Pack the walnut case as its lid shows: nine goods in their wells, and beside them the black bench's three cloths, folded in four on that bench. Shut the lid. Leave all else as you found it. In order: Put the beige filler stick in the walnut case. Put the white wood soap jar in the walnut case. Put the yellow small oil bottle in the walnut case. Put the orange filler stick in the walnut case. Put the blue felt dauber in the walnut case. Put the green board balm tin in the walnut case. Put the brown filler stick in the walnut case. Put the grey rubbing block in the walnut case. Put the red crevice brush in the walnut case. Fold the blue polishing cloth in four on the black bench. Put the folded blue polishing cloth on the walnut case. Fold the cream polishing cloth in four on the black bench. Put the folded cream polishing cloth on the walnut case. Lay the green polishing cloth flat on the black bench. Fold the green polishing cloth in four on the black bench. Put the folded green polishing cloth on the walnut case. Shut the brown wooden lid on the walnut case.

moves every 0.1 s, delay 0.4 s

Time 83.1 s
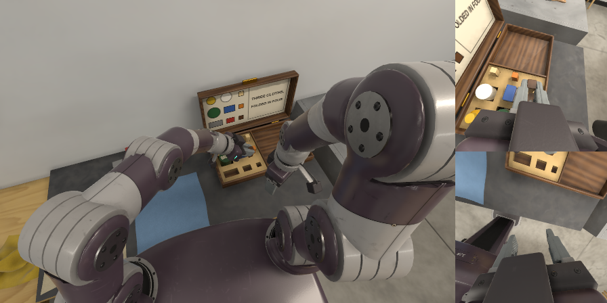C557 R536648316500600500571500570061e538533277 L524677362567569527538500407017e465589300 E486557

L501520499
L500515499
L499508499
hold
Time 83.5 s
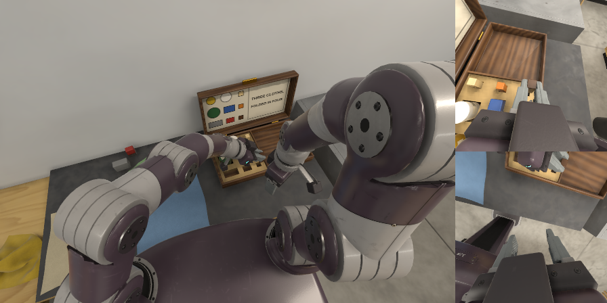C557 R536648316500600500571500570061e538533277 L533687361569568523532499405017e472600303 E486557

hold
hold
L497501500
L495502501
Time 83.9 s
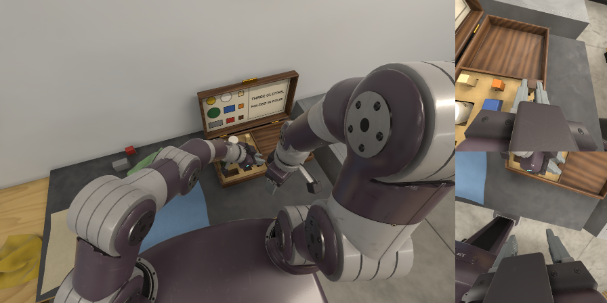C557 R536648316500600500571500570061e538533277 L533692361569568524533500405017e472604303 E486557

L496502501
L498502500
hold
hold
hold
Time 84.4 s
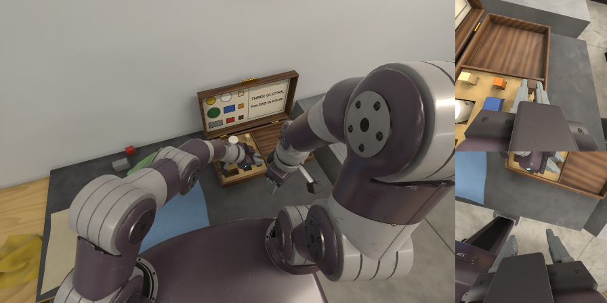C557 R536648316500600500571500570061e538533277 L532693362569568524533500405017e472604304 E486557

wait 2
L500500498
hold
L499501499
L499503499
L499505499
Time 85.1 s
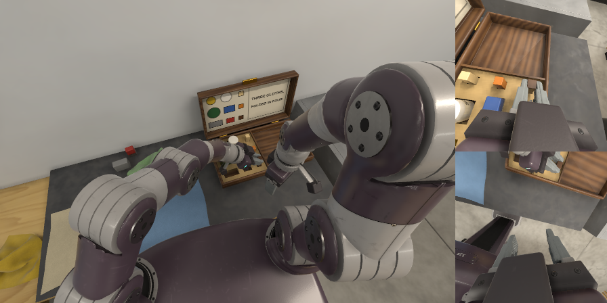C557 R536648316500600500571500570061e538533277 L532694362569568524533500405017e472605304 E486557

L499505499501500500500
L499505499
L500505499
L500504499
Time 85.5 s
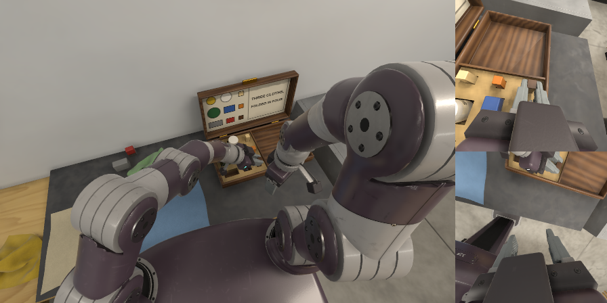C557 R536648316500600500571500570061e538533277 L532695362569568523533499405017e472606304 E486557

L499502499
hold
hold
hold
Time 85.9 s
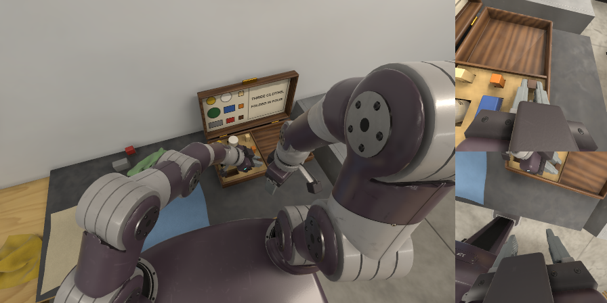C557 R536648316500600500571500570061e538533277 L532697362569568524532500405017e472608304 E486557

L500499499500500500515
L500499499500500500510
hold
L499499499
hold
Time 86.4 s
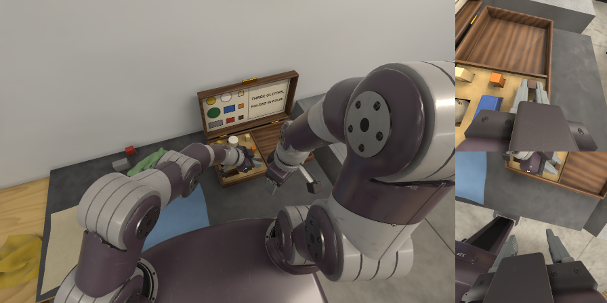C557 R536648316500600500571500570061e538533277 L532698362569568524533500405017e472609304 E486557

hold
L496491498
L492483497
Re500500499 L490479496e495478498
L489477495500500500505
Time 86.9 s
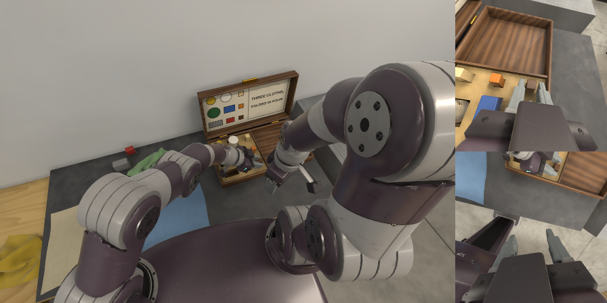C557 R536648316500600500571500570061e538533277 L532698362569568524533500405027e472609304 E486557

L485471495
L480469494
R499499499500500500500 L470473495498500503500
L460480496497500506500
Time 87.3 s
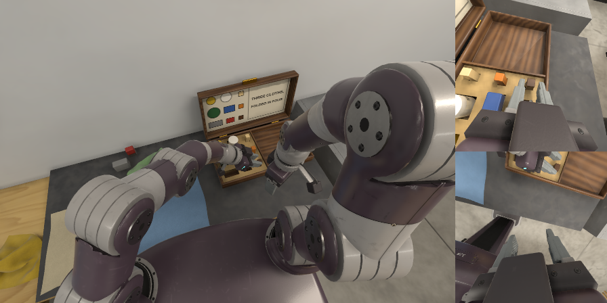C557 R536649316500600500571500570061e538533277 L530693361569568524533500406027e470603303 E486557

L451488498497500508500
L447495498496499509504
L445497498496499510500
L445497498496499510507
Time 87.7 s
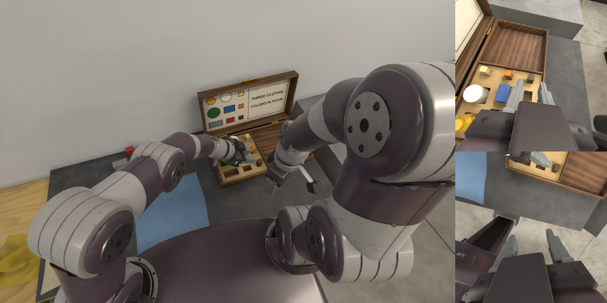C557 R536649316500600500571500570061e538533277 L518680359567570524533500406032e463588300 E486557

L444498498496499510500
L444498498496499510500
L444498498496499511500
L444498498496499511504
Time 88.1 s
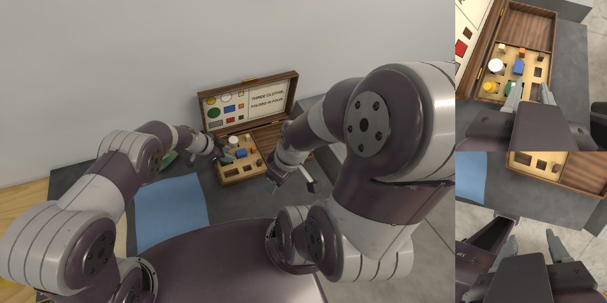C557 R536649316500600500571500570061e538533277 L496677358557579521534500406039e454580299 E486557

L444498498496499510500
L444498498496499510500
L445499499496499510500
L444500500496499510503
